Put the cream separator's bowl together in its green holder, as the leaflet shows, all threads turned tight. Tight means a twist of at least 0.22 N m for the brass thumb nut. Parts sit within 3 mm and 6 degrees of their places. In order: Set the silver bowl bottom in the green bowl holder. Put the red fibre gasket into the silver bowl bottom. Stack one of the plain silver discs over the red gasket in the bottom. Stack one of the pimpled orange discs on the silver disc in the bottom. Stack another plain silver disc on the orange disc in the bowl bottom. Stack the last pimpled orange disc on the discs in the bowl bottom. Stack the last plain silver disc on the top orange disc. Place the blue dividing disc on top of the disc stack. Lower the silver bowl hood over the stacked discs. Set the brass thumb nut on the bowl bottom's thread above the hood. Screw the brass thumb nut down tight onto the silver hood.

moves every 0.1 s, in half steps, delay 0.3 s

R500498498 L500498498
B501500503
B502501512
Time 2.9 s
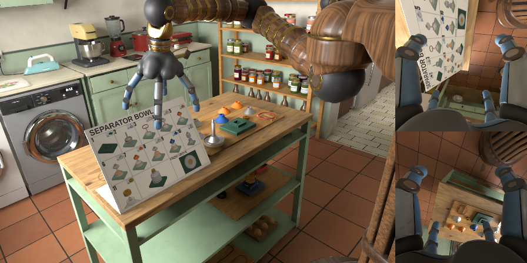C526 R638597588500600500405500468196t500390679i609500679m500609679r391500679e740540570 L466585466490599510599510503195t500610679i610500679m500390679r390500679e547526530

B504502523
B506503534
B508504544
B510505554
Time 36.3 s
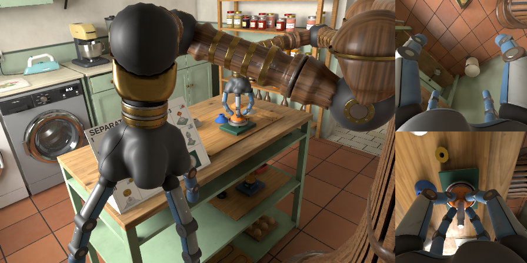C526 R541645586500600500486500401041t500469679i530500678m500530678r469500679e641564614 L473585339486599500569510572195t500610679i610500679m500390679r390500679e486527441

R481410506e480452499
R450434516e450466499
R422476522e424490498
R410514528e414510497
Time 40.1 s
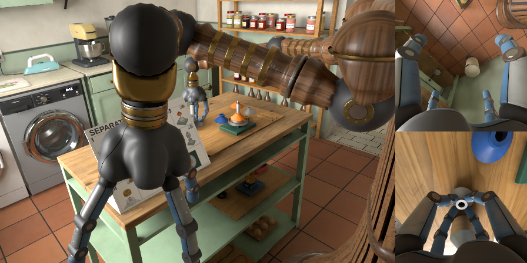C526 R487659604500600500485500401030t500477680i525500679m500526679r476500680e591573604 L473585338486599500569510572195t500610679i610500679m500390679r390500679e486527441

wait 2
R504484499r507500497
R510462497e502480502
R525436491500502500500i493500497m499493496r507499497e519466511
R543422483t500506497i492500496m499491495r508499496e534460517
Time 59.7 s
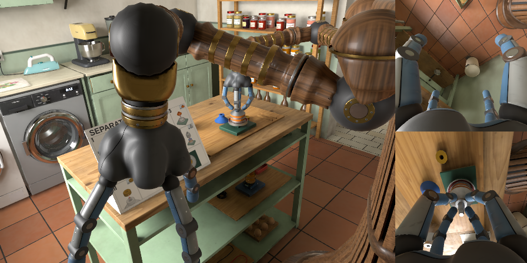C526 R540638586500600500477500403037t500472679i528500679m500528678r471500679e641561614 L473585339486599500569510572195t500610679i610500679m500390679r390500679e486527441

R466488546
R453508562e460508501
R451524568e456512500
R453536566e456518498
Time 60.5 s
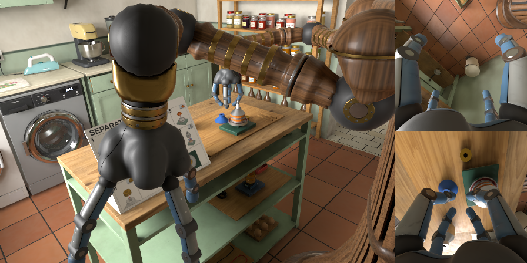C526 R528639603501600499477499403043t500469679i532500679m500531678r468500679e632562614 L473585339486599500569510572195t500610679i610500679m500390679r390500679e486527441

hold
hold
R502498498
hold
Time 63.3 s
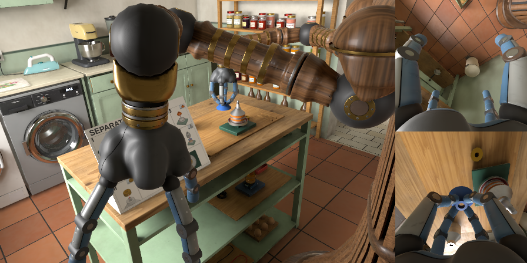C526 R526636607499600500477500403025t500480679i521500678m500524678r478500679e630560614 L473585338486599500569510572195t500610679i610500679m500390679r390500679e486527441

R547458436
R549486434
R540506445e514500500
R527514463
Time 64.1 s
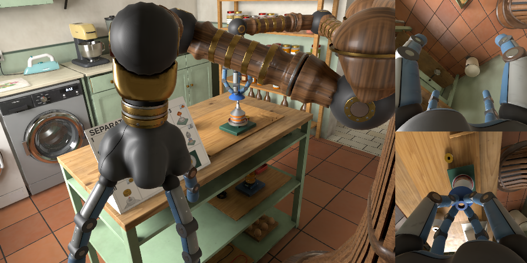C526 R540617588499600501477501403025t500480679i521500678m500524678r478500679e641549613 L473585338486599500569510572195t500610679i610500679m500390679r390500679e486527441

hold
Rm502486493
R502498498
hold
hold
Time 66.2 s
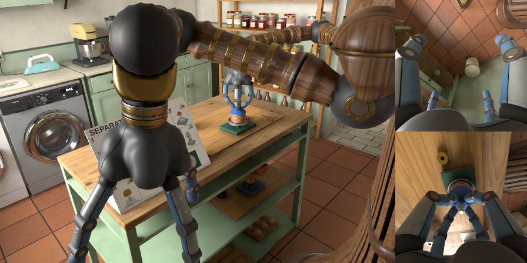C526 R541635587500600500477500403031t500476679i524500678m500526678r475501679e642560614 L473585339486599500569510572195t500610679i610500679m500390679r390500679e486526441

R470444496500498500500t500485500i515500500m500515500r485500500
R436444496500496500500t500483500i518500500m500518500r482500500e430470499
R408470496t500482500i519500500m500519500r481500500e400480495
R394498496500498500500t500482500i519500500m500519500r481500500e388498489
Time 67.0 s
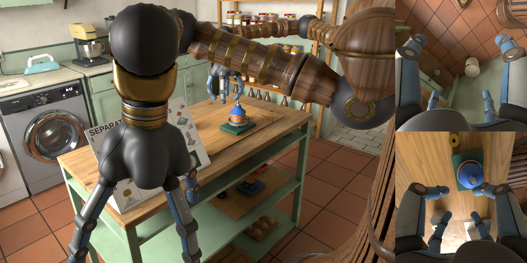C526 R522624586500600499479499402089t500446679i553500678m500554678r447500679e623553613 L473585338486599500569510572195t500610679i610500679m500390679r390500679e486527441

R392518496502496502500e392514462
R392522496504496503500e395514456
R394528496504496503500e400520450
R400534497e404522447
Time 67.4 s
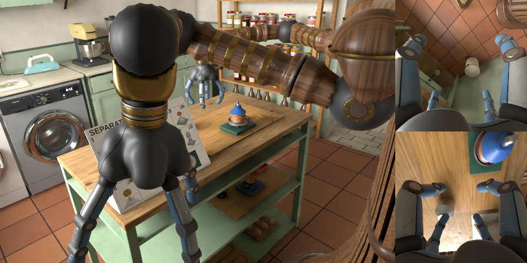C526 R498628586501600499482499402105t500437679i563500678m500562678r438500679e600556608 L473585338486599500569510572195t500610679i610500679m500390679r390500679e486527441

R422532498
R448528497501500504500
R476518499
R494506501
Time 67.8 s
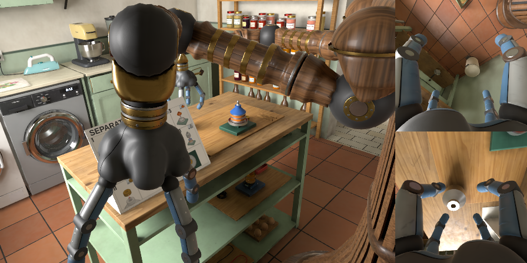C526 R477633585502600499485499401105t500437679i563500678m500562678r438500679e578559597 L473585338486599500569510572195t500610679i610500679m500390679r390500679e486527441

hold
hold
hold
hold
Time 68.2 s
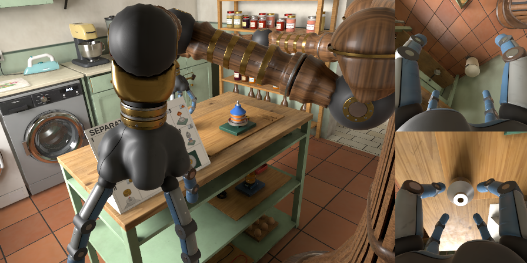C526 R467638585500600499485499401105t500437679i563500678m500562678r438500679e571562593 L473585338486599500569510572195t500610679i610500679m500390679r390500679e486526441

hold
R504500501
hold
R502498500
hold
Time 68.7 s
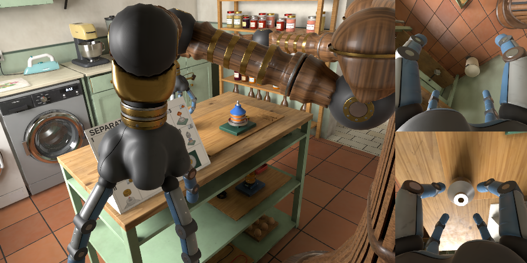C526 R467638585500600500485500401105t500437679i563500678m500562678r438500679e572562593 L473585338486599500569510572195t500610679i610500679m500390679r390500679e486527441

hold
R502520500
R502544500
R502564500e491534491
R502568500t500503500i498500500m500498500r503500500e491534491
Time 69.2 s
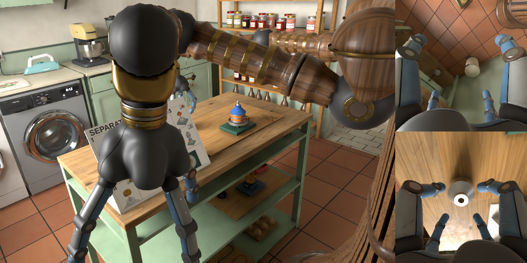C526 R467639586500600500485500401105t500437679i563500678m500562678r438500679e572562593 L473585338486599500569510572195t500610679i610500679m500390679r390500679e486527441

R502554498t500509500i492500500m500492500r508500500
R502534498t500512500i489500500m500489500r512500500
R502514498502498500500t500513499i489500500m500489500r512500500
Rt500513500i489500500m500489500r512500500
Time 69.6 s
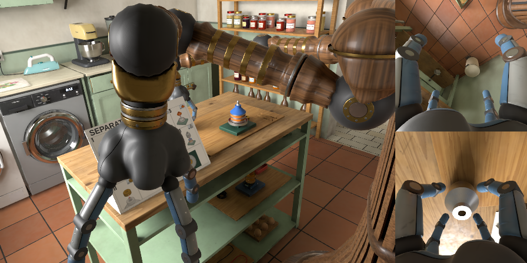C526 R467651586500600500485500401105t500438679i563500678m500562678r438500679e571568592 L473585338486599500569510572195t500610679i610500679m500390679r390500679e486527441

Rt500500499i493500501m500502500r503500500
Rt500507497i490500497m500489497r511500497
R502496498t500515494i479500493m500477493r522500492
R504480499t500522492i471500488m500468488r531500487
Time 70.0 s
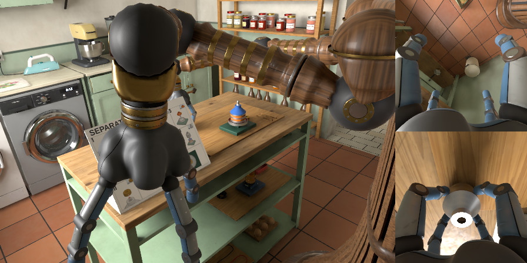C526 R467656586500600500486500401084t500450680i553500679m500553679r448500680e571571592 L473585338486599500569510572195t500610679i610500679m500390679r390500679e486527441

R512458500m500470489r530500488
R534436500500498502500
R558424502e546460534
R576430502498496500500e558462538
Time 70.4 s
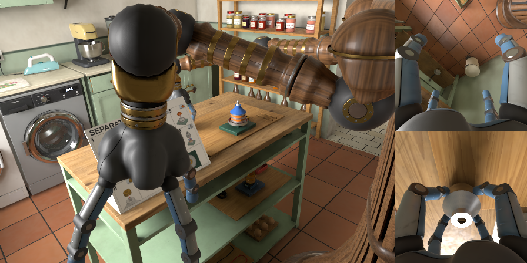C526 R467653585500600500486500401082t500450678i551500679m500552678r450500679e571571592 L473585338486599500569510572195t500610679i610500679m500390679r390500679e486527441

R587438501e567466539
R591444502498498498500
R591444502498496498500
R591442500498496498500
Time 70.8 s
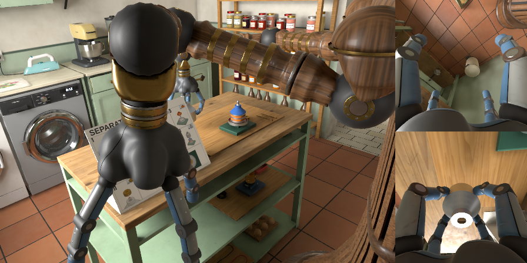C526 R478640586499600501488501401082t500450678i551500678m500552678r450500678e582563600 L473585338486599500569510572195t500610679i610500679m500390679r390500679e486526441

R593444500e572468524
R593444500498498498500
R593446500498496498500
R597456501498496498500e577478514
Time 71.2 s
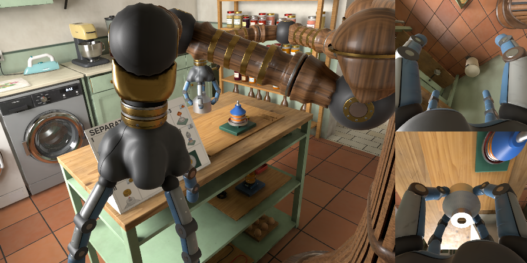C526 R500627586499600501490501400082t500450678i551500678m500552678r450500678e600556608 L473585338486599500569510572195t500610679i610500679m500390679r390500679e486527441

R599466501498496498500e585484513
R603480501e586494509
R599494499498498498500e582500505
R579504498e566506503
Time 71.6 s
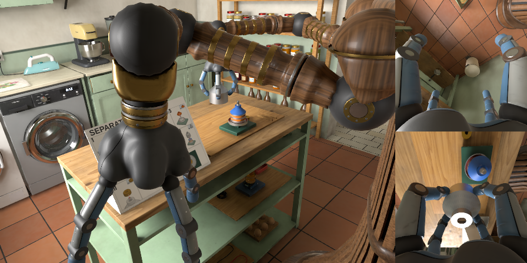C526 R520617586499600501493501400082t500450678i551500678m500552678r450500678e619550612 L473585338486599500569510572195t500610679i610500679m500390679r390500679e486527441

R553508499e542512502
R526506499e514506500
hold
R502496498
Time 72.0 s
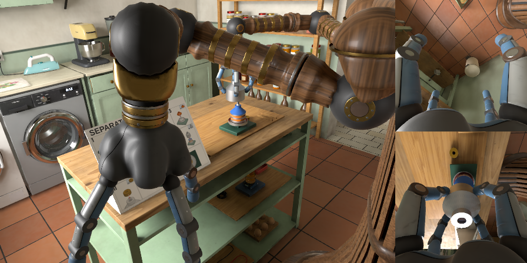C526 R539616586499600501494501400082t500450678i551500678m500552678r450500678e639549613 L473585338486599500569510572195t500610679i610500679m500390679r390500679e486527441

hold
hold
hold
Rt500520493i472501489m499470489r529499489
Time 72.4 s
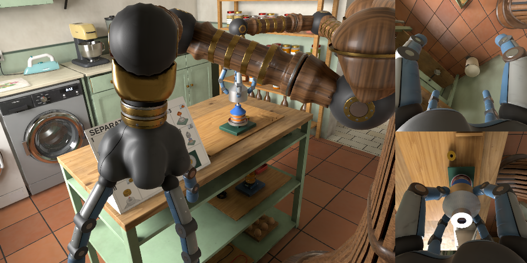C526 R541617586500600500494500400082t500450678i551500678m500552678r450500678e642550613 L473585339486599500569510572195t500610679i610500679m500390679r390500679e486527441

R501496496
hold
hold
R502498498
hold
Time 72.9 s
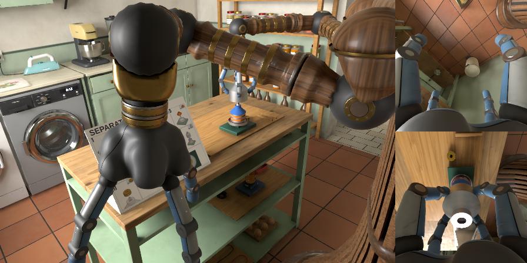C526 R541617586500600500494500400082t500450678i551500678m500552678r450500678e642550613 L473585339486599500569510572195t500610679i610500679m500390679r390500679e486527441

R502506498
R502522498
R500542498
R500558498
R502566498e492534501
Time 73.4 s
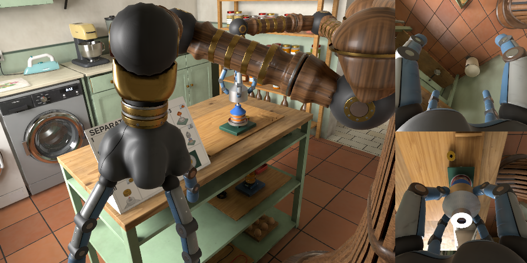C526 R541618586500600500494500400082t500450678i551500678m500552678r450500678e642550613 L473585339486599500569510572195t500610679i610500679m500390679r390500679e486527441

R502568498e494534501
R502562498e494536501 Le499504504
R500550498e494530499
R501536496
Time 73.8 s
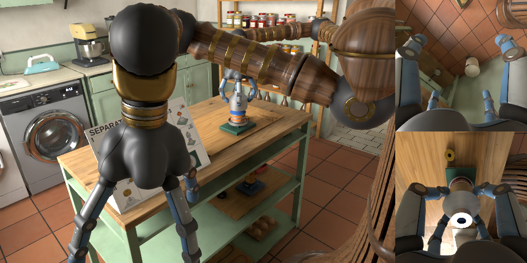C526 R541630586500600500494500400082t500450678i551500678m500552678r450500678e642557614 L473585339486599500569510572195t500610679i610500679m500390679r390500679e486527441

R503524496
R502516498500492500500
R502508498500476500500
R500504498500466500500
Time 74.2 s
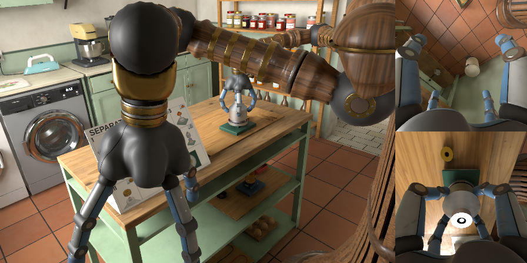C526 R541642586500600500494500400082t500450678i551500678m500552678r450500678e641563614 L473585339486599500569510571195t500610679i610500679m500390679r390500679e486526441

R500500498502464500500
R502498498502464500500
R502498498500464500500
R502498498500472500500
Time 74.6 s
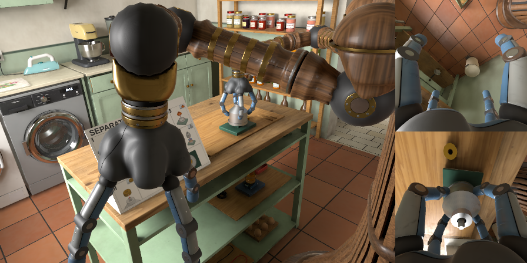C526 R541645586500600500509500400082t500450678i551500678m500552678r450500678e641565614 L473585339486599500569510572195t500610679i610500679m500390679r390500679e486526441

hold
hold
R500498498500500500500
hold
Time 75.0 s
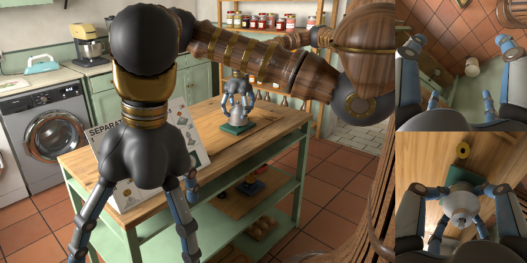C526 R541645586500600500534500406082t500450678i551500678m499552678r449500678e641565614 L473585338486599500569510572195t500610679i610500679m500390679r390500679e486526441

hold
Rt500510498i485500496m500485496r515500496
Rt500499500i499500500m500499500r501500500
Ri501500500m500501500r499500500
R502498498t500499500i501500500m500501500r499500500
Rt500499500i501500500m500502500r499500500
R502494498t500498500i502500500m500502500r498500500
R500478498t500490500i509500500m500509500r491500500
R500458498m500507500r490500500
R502432498500502500500t500493500i506500500r493500500
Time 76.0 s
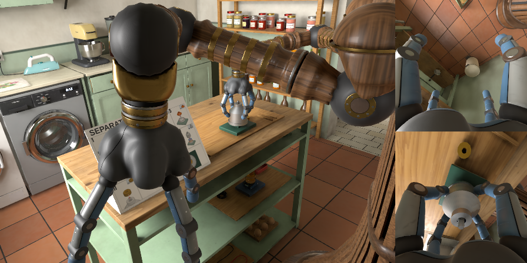C526 R541645586500600500535500406087t500448679i553500679m500554679r447500679e641565614 L473585339486599500569510572195t500610679i610500679m500390679r390500679e486526441

R504414503500506500500t500504500i496500500m500496500r505500500e502454500 Le499506504
R515422522500512500500t500511500i489500500m500490500r512500500e514456500 Le500506502
R526450544498516500500t500512500i488500500m500488500r512500500e531476498
R536494563498522500500t500512500i488500500m500488500r512500500e543500496
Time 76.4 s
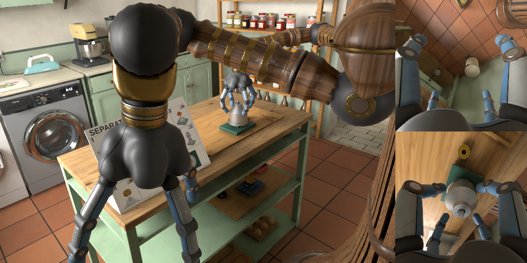C526 R541636586500600500535500406103t500439679i561500679m500561679r438500679e642561614 L473585339486599500569510572195t500610679i610500679m500390679r390500679e486526441

R541534574500526500500t500512500i488500500m500488500r512500500e545518496 Le502508502
R541560572500528500500t500512500i488500500m500488500r513500500e543536496
R536568563500526500500t500512500i488500500m500488500r513500500e535538495
R530580546502516500500t500501500i498500500m500499500r502500499e523544495
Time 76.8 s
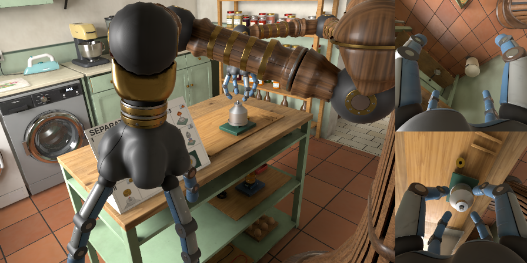C526 R546626595500600500523500403080t500451679i550500679m500550679r450500679e649554613 L473585338486599500569510572195t500610679i610500679m500390679r390500679e486526441

R522582535502508500500t500506498i491500497m500491497r509500496
R514570520502504500500t500502500i498500500m500498500r503500500
R507548509t500504501i496500501m500496501
R504524501t500501501i499500501m500498501
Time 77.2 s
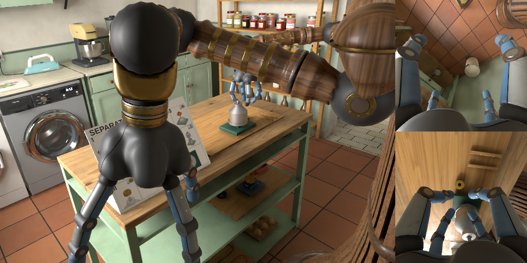C526 R554641609500600499505499400054t500464679i537500679m500538679r464500679e658563612 L473585339486599500569510572195t500610679i610500679m500390679r390500679e486526441

Rt500505498i492500497m500492497r507500497
Rt500501500i499500500m500498500r501500500
R500496498
Rt500498501
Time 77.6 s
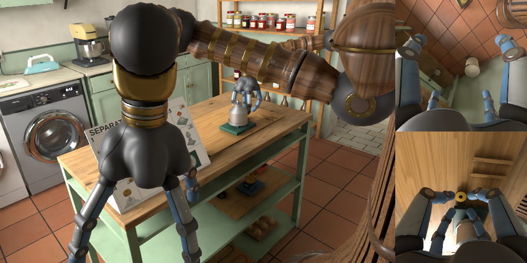C526 R555653613500600499504499400049t500467679i534500679m500535679r467500679e659570611 L473585339486599500569510572195t500610679i610500679m500390679r390500679e486526441

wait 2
R498496498
hold
R500498498
R502498498500502500500
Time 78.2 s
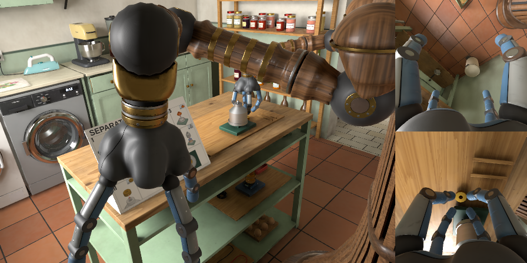C526 R555653613500600500504500400046t500467679i533500679m500533679r468500679e659570611 L473585339486599500569510572195t500610679i610500679m500390679r390500679e486526441

hold
R503510496
R503534496
R504546499t500505500i494500500m500494500r506500500e492520499
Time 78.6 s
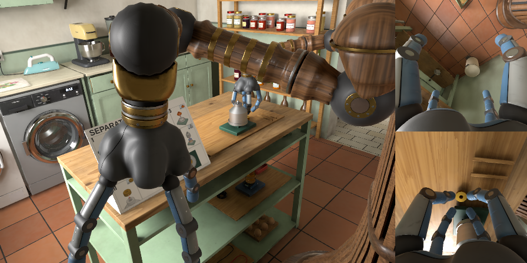C526 R555653613500600500503500400046t500467679i533500679m500533679r468500679e659570611 L473585339486599500569510572195t500610679i610500679m500390679r390500679e486526441

R502542498t500511500i489500500m500489500r511500500
R502526498t500512500i487500500m500488500r512500500
Rt500512500i487500500m500487500r510500500
R503502496t500502498i495500497m500495497r505500497
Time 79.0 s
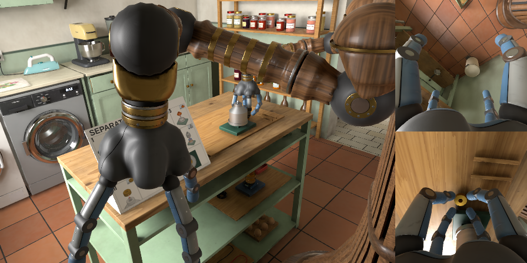C526 R556659613500600500503500400044t500468679i532500679m500532679r468500679e659573611 L473585339486599500569510572195t500610679i610500679m500390679r390500679e486526441

Rt500508494i488500492m501486491r514500491
Rt500514490i480500486m501479486r523500486
Rt500515491i479500487m501478487r523501487
Rm500478488
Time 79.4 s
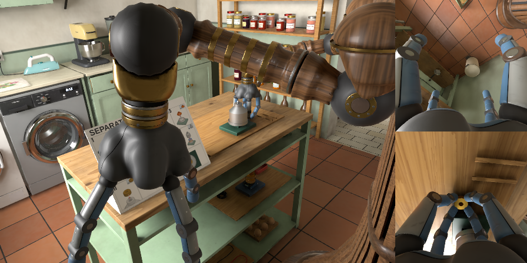C526 R556662613500600500503500400030t500476681i524500681m499525682r474500681e659574611 L473585338486599500569510572195t500610679i610500679m500390679r390500679e486526441

R501488496r522500488
R501468494
R497438490t500509495i486501493m500485492r516500492
R492412481
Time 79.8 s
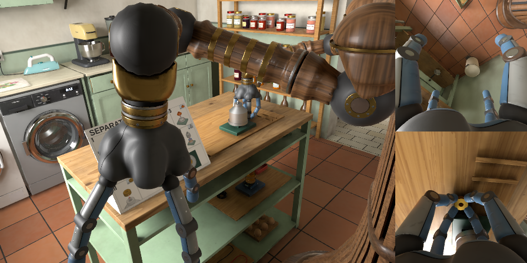C526 R556663613500600500503500400029t500476678i524500679m500524679r475500679e659574611 L473585339486599500569510572195t500610679i610500679m500390679r390500679e486526441

R486396472t500511494i483501491m499483491r518500491e483446508
R482396465t500513494i481501490m499480490r520500490e473438508
R479400459t500514492i479501488m499478488r522500488
R474404450t500514493
